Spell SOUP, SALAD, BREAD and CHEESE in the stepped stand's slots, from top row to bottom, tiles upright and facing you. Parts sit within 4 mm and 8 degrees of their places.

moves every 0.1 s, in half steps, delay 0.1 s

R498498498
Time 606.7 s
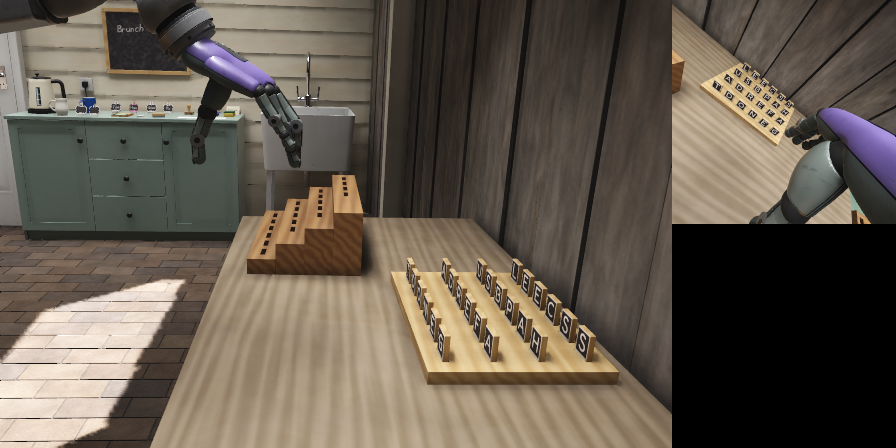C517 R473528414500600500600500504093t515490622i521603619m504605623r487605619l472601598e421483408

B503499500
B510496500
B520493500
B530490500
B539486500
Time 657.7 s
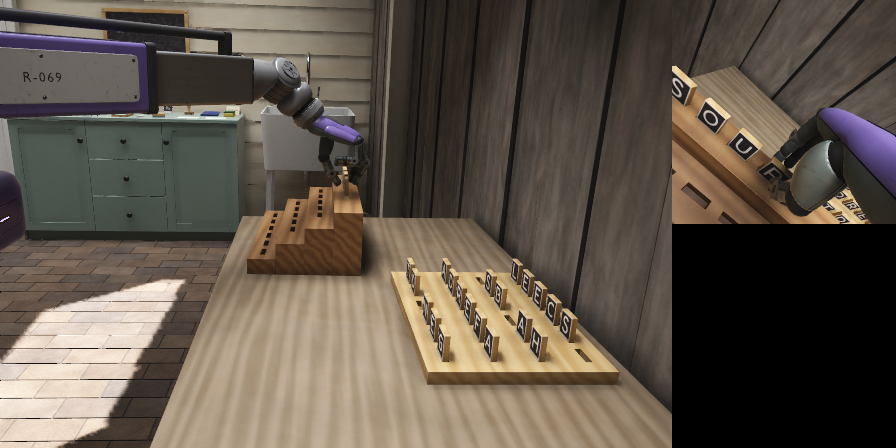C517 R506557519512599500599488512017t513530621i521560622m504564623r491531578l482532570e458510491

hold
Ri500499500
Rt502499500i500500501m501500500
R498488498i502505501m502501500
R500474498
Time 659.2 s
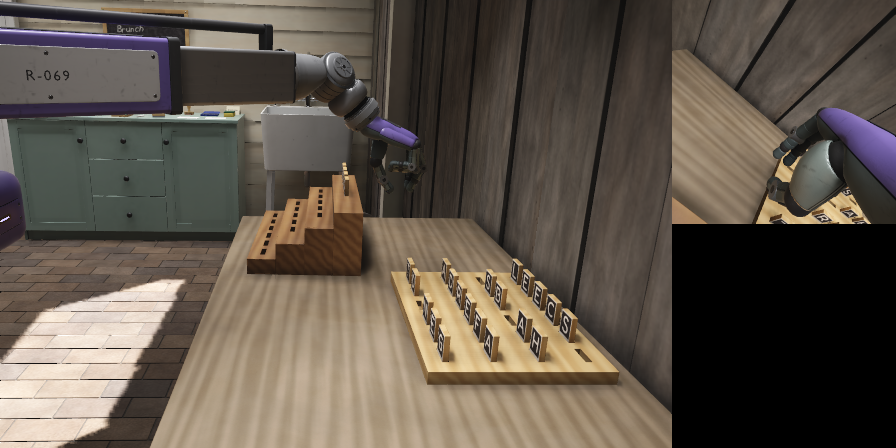C517 R533556491511599500599489509021t514529621i524565623m507566623r491531578l482532570e483510466

R570528426500504500500
R570530424500504500500
R570530424500504498500
R570528424500504498500
R566532428
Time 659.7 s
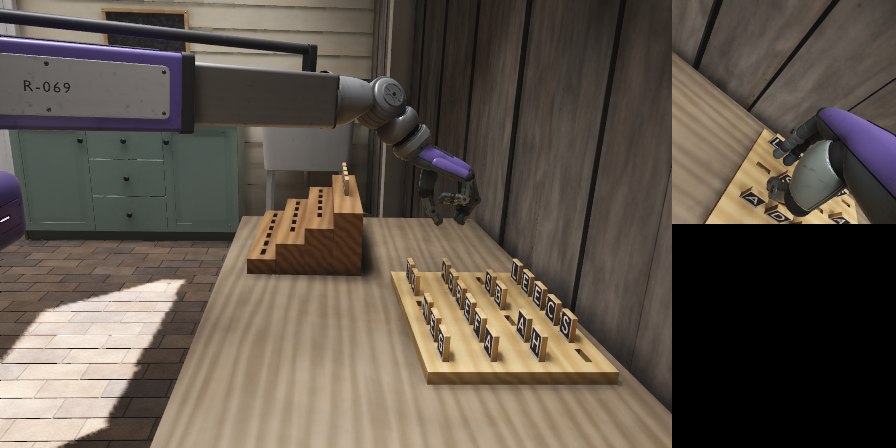C517 R555566469510599500599490505021t514529621i524565623m507566623r491531578l482532570e500517451

R558538436
R542540452
R522536474
R508522488
hold
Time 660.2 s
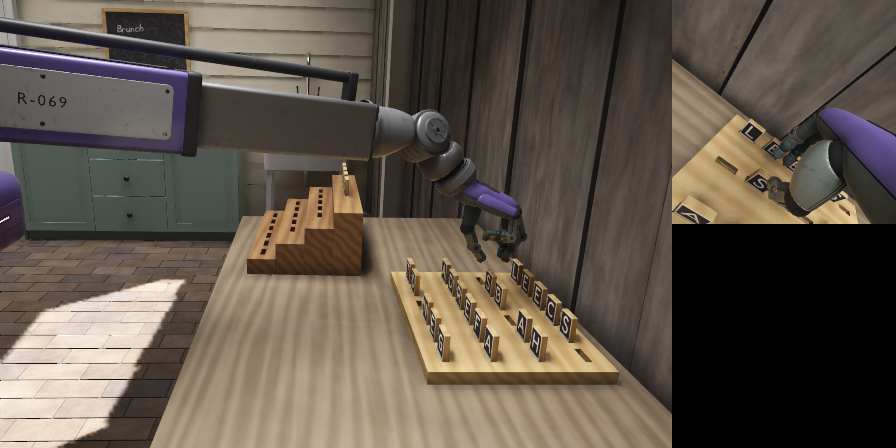C517 R565576459511599500599489504021t514529621i524565623m507566623r491531578l482532570e509525443

hold
hold
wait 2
R498496500
hold
hold
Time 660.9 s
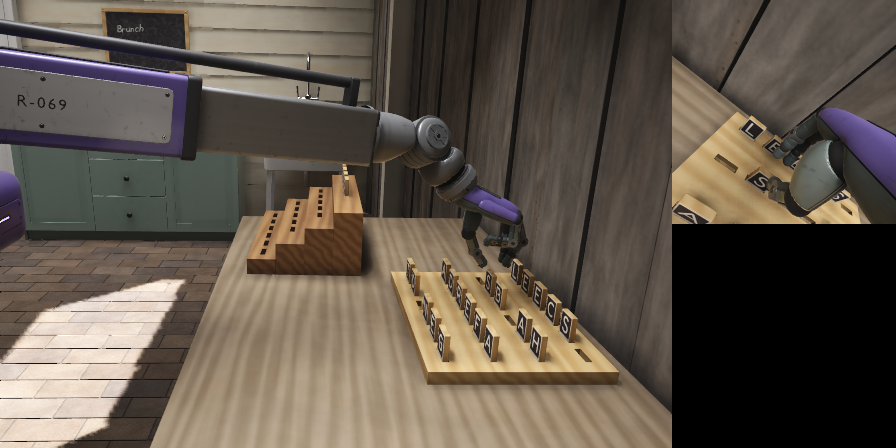C517 R565576459511599500599489504021t514529621i524565623m507566623r491531578l482532570e509526443

R498500498
R496512498
R496526498502502502500
R496526498
R498518498500500500500
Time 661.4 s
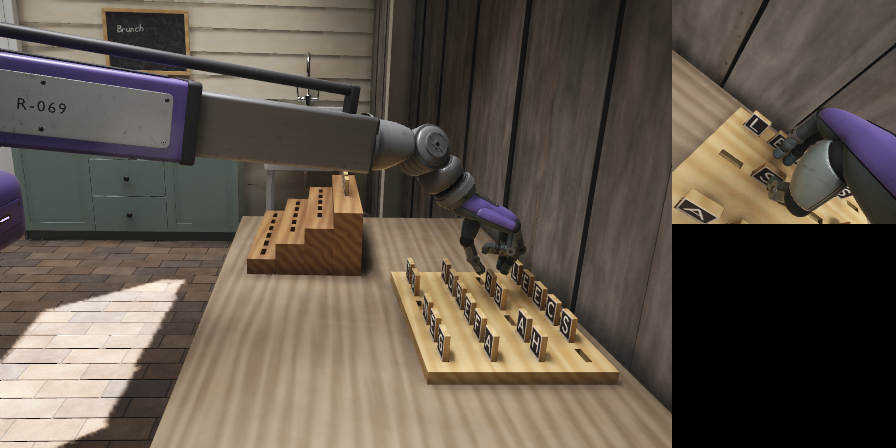C517 R565581459510599501599490503021t514529621i524565623m507566623r491531578l482532570e509529443

R498510498
hold
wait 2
Rt501507501i498497499m498497500
hold
Rt501508500i498497499m498497500
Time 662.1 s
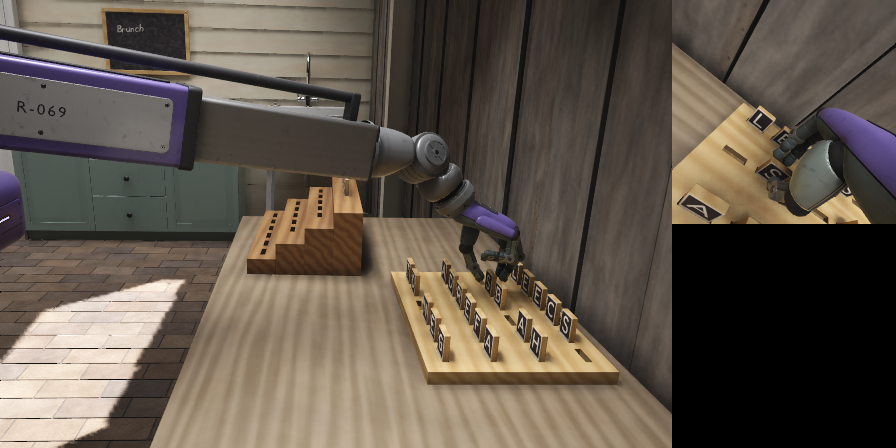C517 R565582459510599500599490504014t515534622i522563622m505564623r491531578l482532570e509531443

Rt501506500i499497500m499496500
Ri500497500
Ri500497500m500496500
Ri500497499m500496500
Rt500503499i500497500
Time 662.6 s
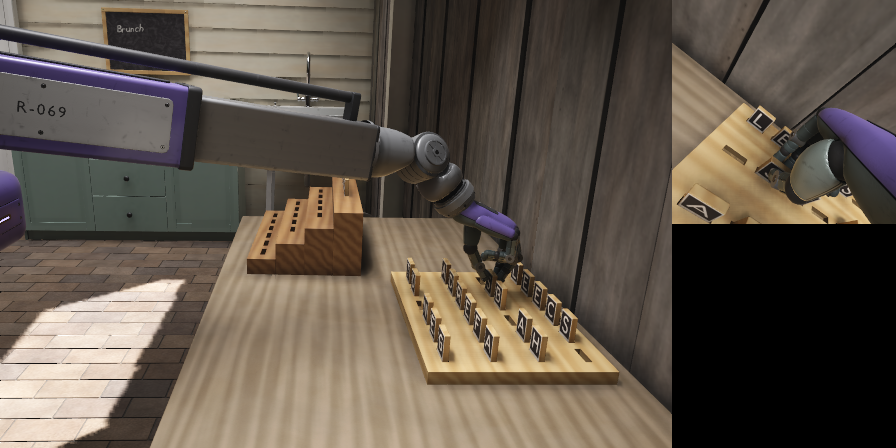C517 R565582459510599500599490504006t516538623i521559622m504559623r491531578l482532570e509531443

Rt500505498i500497499m500496500
Ri500497499
Rt499505498
Rt499506497i499497499m500495498
R498496498t499507497m500493497
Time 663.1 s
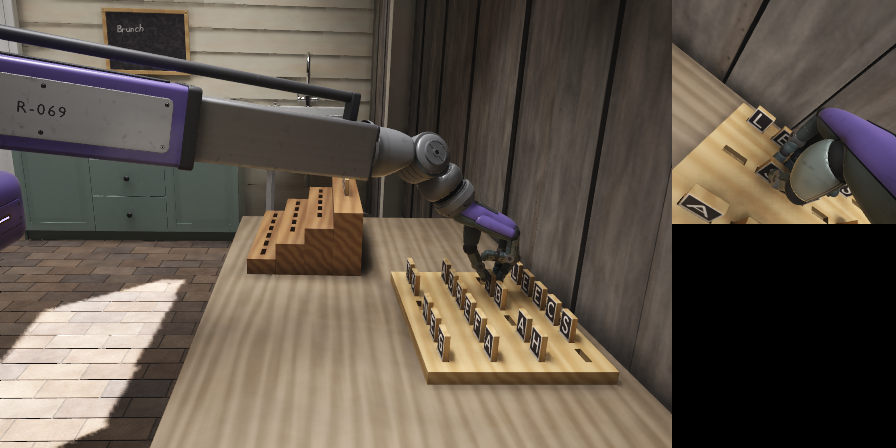C517 R565582459510599500599490504005t516538622i522559622m504558624r491531578l482532570e509531443

R498482498
R498464498
R494438504
R488418512
R474412530
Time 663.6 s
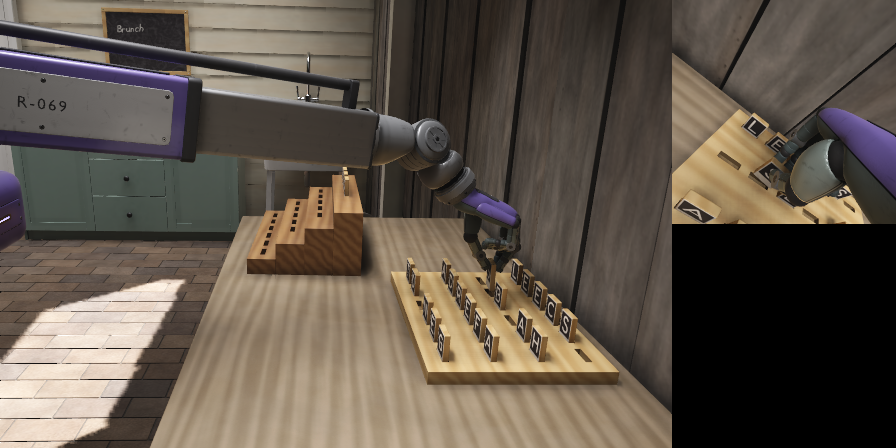C517 R564573459510599500599490504004t515538622i521558621m503556623r491531578l482532570e508521444

R462418546
R452432560500500498500
R446444570498500496500
R442458574498498496500
R438466578498498496500
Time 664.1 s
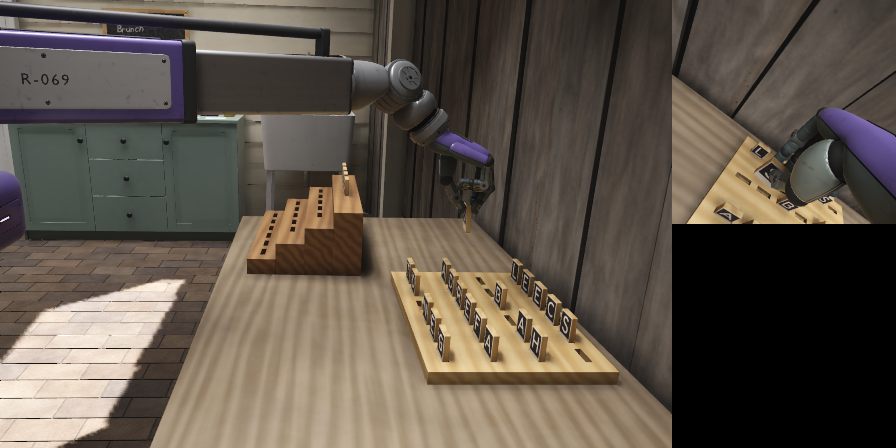C517 R552554475512599499599488504004t515538622i521558621m503556623r491531578l482532570e496507458

R436474580498500494500
R436478580498500492500
R434480582498498492500
R436480580498498494500
R436480580496498492500
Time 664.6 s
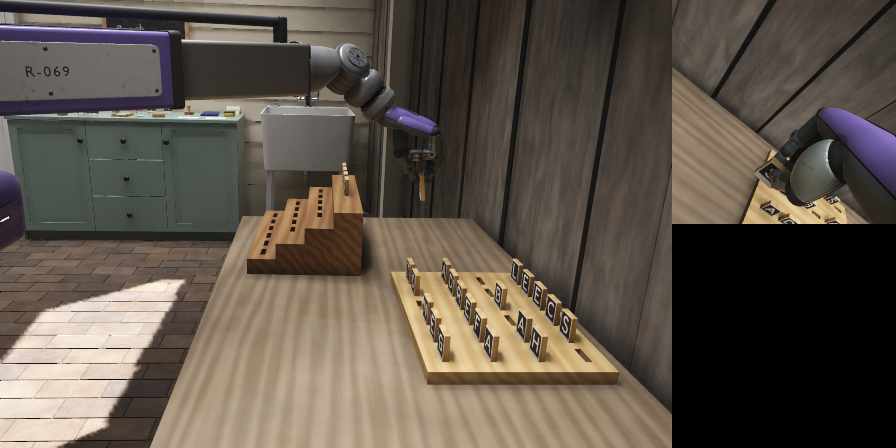C517 R535548497519598497598481505004t515538622i521558621m503556623r491531578l482532570e479504478

R436480580496498492500
R436480580496500492500
R436480582498500492500
R436482582498498492500
R436482580496498494500
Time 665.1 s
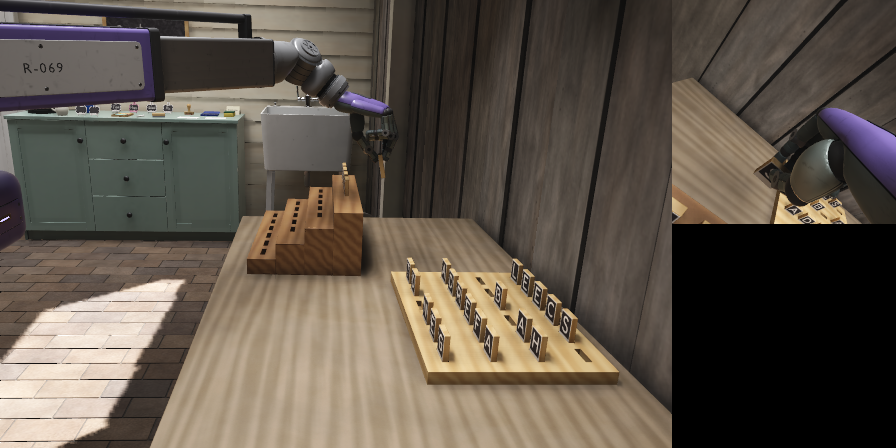C517 R518543520526596494596474506004t515538622i521558621m503556623r491531578l482532570e462502499

R436484582496498494500
R436488580498500494500
R436496580498500496500
R438506580498498496500
R440522578
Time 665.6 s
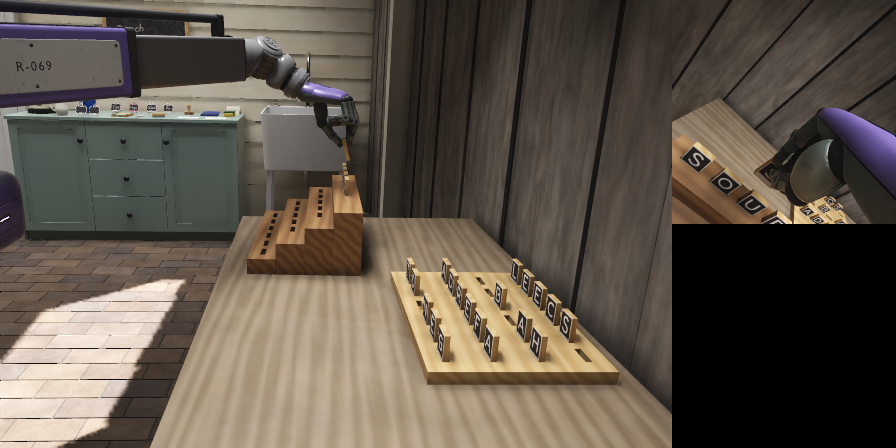C517 R501541542532594491595469508004t515538622i521558621m503556623r491531578l482532570e446502520

R446540568
R460560552
R472572534
R486560514
R496540502
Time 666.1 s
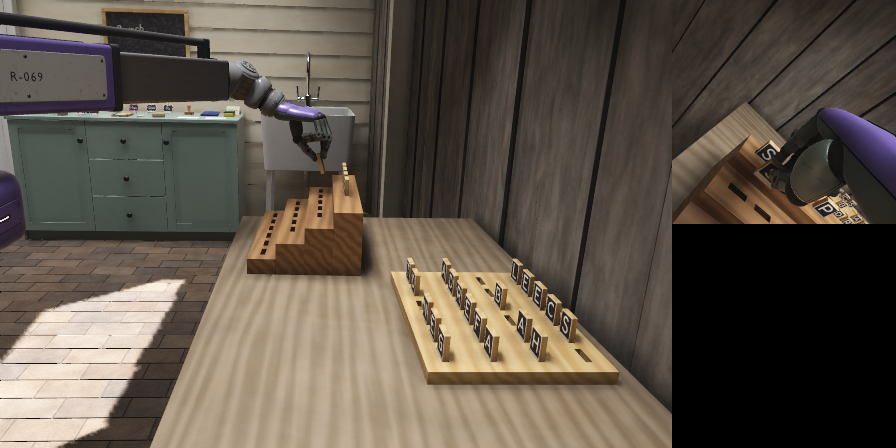C517 R490556557533594491594468509004t515538622i521558621m503556623r491531578l482532570e438516532

R500520498
hold
hold
hold
hold
hold
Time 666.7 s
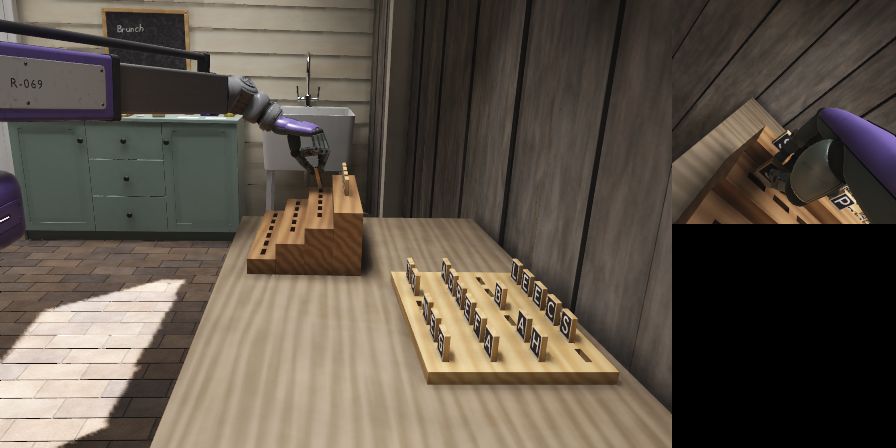C517 R490560557532594491594468509004t515538622i521558621m503556623r491531578l482532570e438518532

R502498498
hold
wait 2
R500502498496492502500
R500508498494484504500
R500508498496488504500
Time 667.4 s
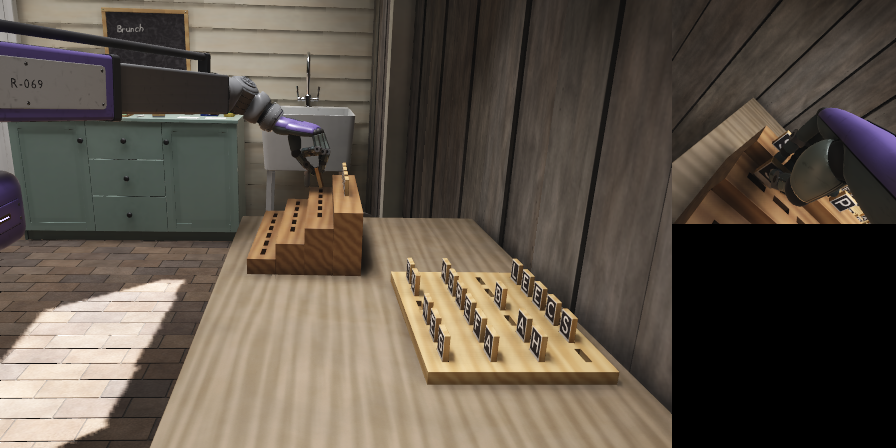C517 R490560557532594490594470513004t515538622i521558621m503556623r491531578l482532570e439519530

R500504498
R498502502
R496500502
R494500502
R494500502502500502500
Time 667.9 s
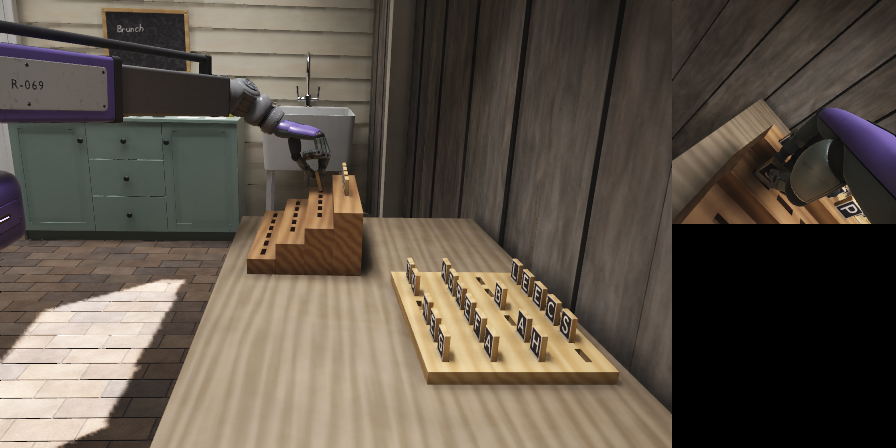C517 R490562558531595490594471517004t515538622i521558621m503556623r491531578l482532570e438520531

R504502498506502514500
R516504492510502526500
R518508488516502526500
R514510486518502520500
R506506490
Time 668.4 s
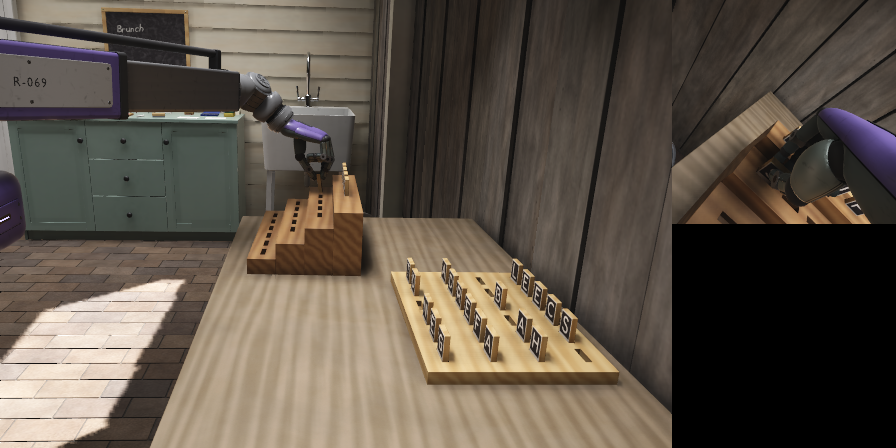C517 R491564557515599499598485513004t515538622i521558621m503556623r491531578l482532570e447516526

R502502496504500504500t498503499i501497499m501499499
Rt498505500m501498499
R500498498t498507499m501497498
Rt498496500i500504501m501504500
Rt499497498i499503500
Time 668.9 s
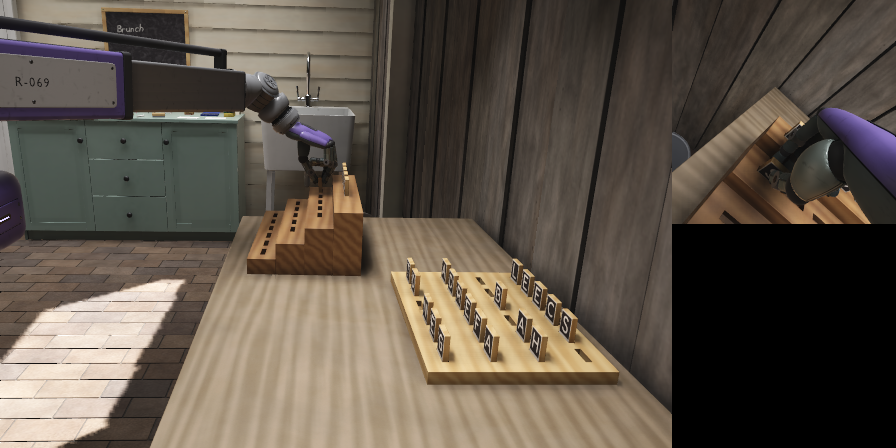C517 R492565556512599502598488513005t514538623i522559621m504557623r491531578l482532570e448516525

Rt500497498i499503500
Rt500494499i499505501m499504500
Rt499494500i500500501
Rt499496501i500497500m499503500
Ri500499500
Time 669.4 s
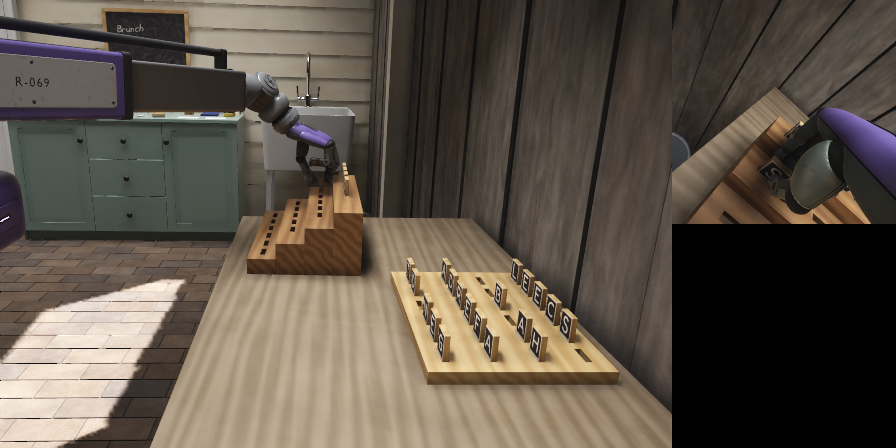C517 R492565556512599502598488513017t513530622i521562622m504563623r491531578l482532570e448516525

Ri500502500
Rt500501500
Ri500501500
Ri500498500
hold
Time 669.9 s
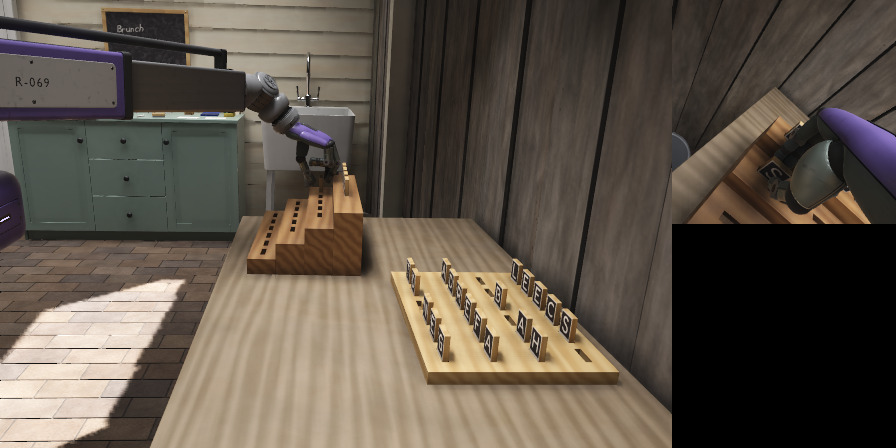C517 R492565556512599502598488513018t513530622i521563623m504564623r491531578l482532570e448516525

Ri500499500
R500494498t502499500i503503501m503502500
R500480498
R502462494
R508440482
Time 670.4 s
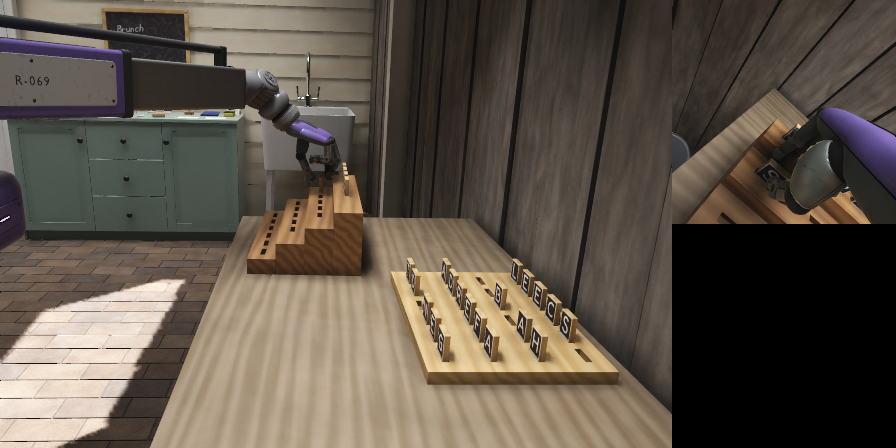C517 R492561556512599502598488513021t515530622i524565623m507566623r491531578l482532570e448513525

R520424466
R536432442
R552454422
R558476410500502500500
R560494408
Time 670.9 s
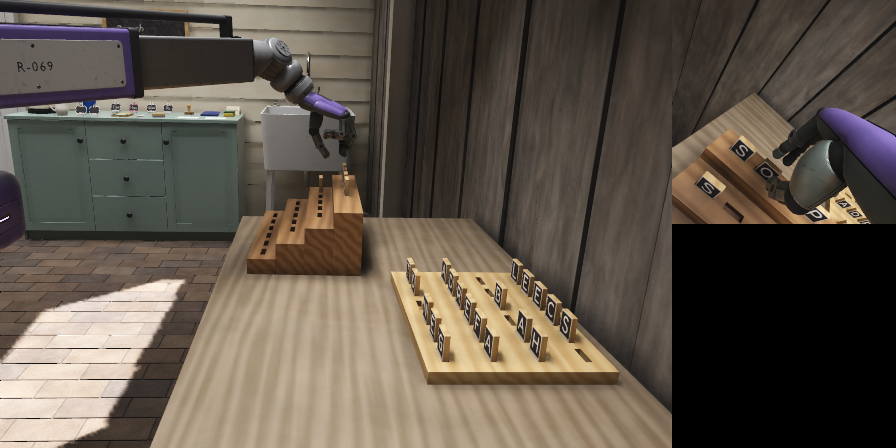C517 R503547540512599502599488512021t515530622i524565623m507566623r491531578l482532570e457501510

R560504406500504500500
R560508406
R558510408498504500500
R560510406498506500500
R560508406500506500500
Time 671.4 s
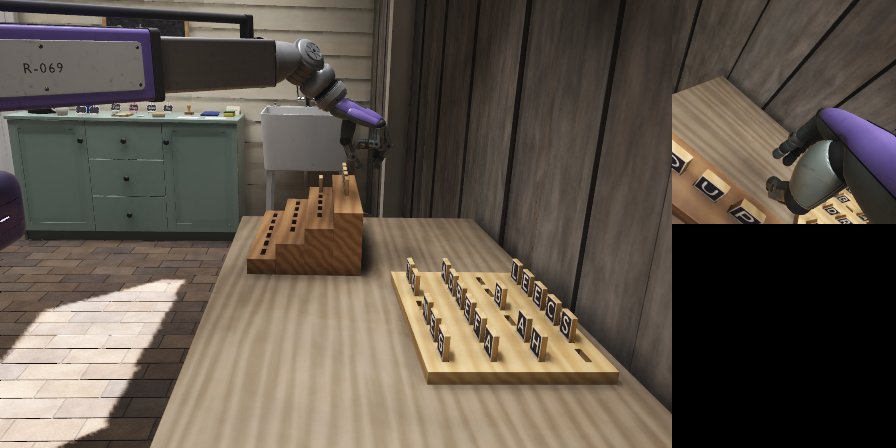C517 R519550515511599501599489509021t515530622i524565623m507566623r491531578l482532570e470503489

R560508406500504500500
R558510408500504500500
R558514408500504500500
R558520408500504500500
R556526410498504500500
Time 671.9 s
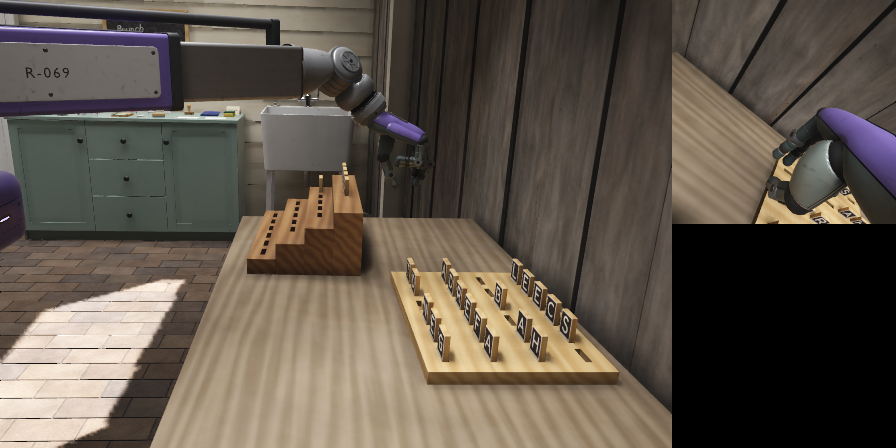C517 R536554490510599501599490505021t515530622i524565623m507566623r491531578l482532570e483506468

R554538414
R550550420500502500500
R538566436
R528576454
R514564474
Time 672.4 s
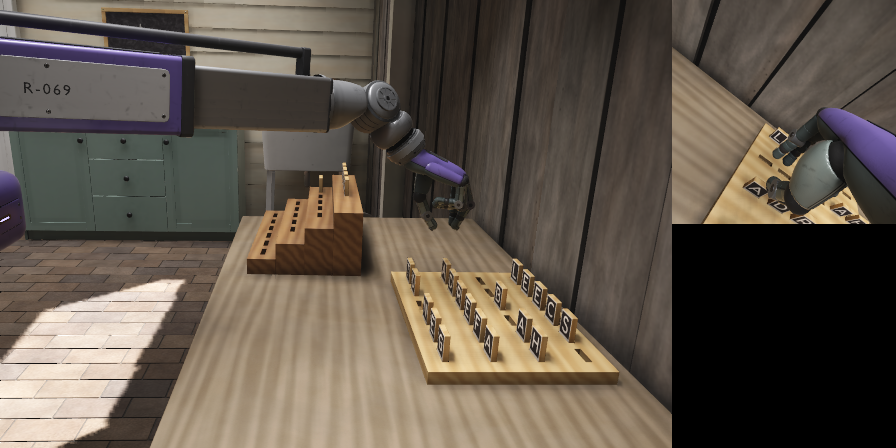C517 R548572471510600501599490504021t515530622i524565623m507566623r491531578l482532570e494520453

R504542488
R500520496
hold
hold
hold
hold
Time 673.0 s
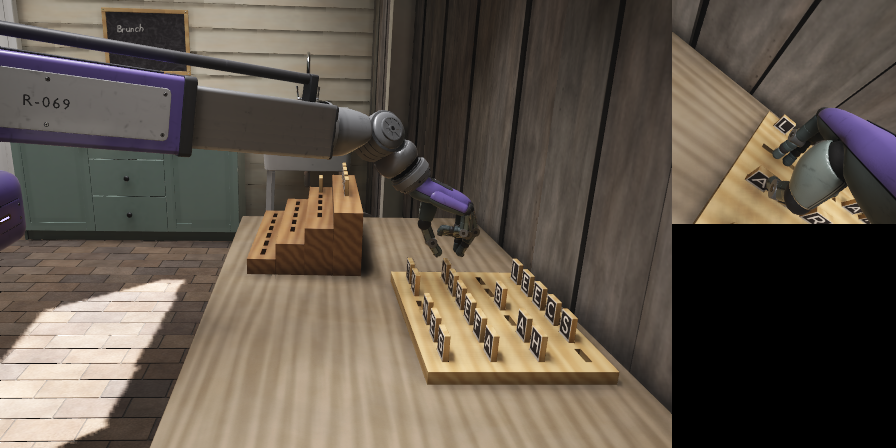C517 R549576470510599501599490504021t515529622i524565623m507566623r491531578l482532570e495525452

hold
R496498500
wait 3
R498512498
R500526498
R500526498
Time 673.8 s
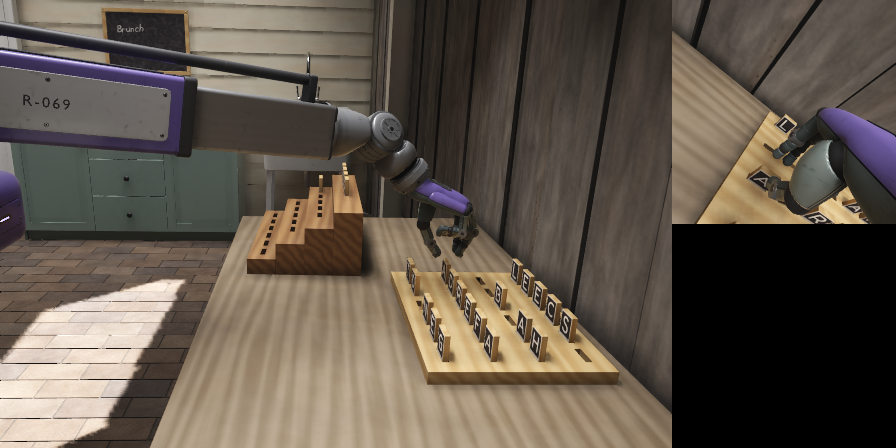C517 R548578470510599501599490504021t515529622i524565623m507566623r491531578l482532570e495528452

R498520498
R498510498
hold
hold
Rt501508500i498496499m498497500
Ri498495499
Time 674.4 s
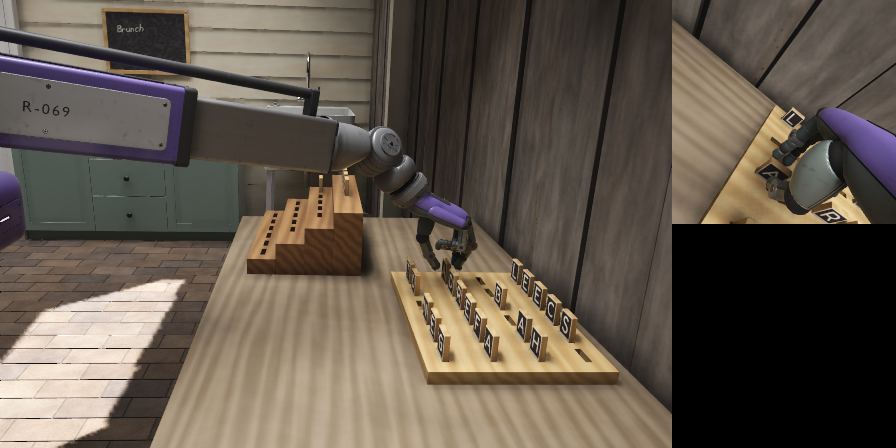C517 R549582470510599501599490504018t515531622i523564623m506565623r491531578l482532570e495530452

Rt501509500m498497500
Ri499497499m499496500
Ri499497499
Ri499497499m500496500
Rt500503498i500497499m500496500
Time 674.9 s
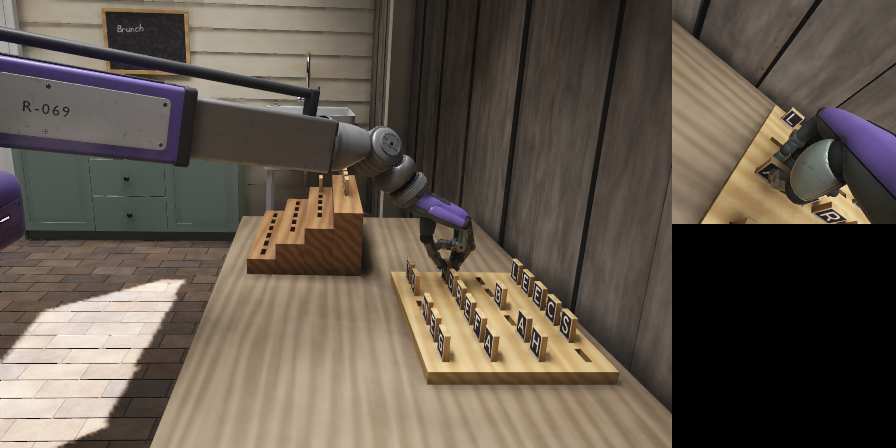C517 R549582470510599501599490504006t516539623i521560622m504560623r491531578l482532570e495530452

Rt500504498m500496500
Rt500505498i500497500m500496500
Rt500508497m499495499
Rt500509497m500493498
hold
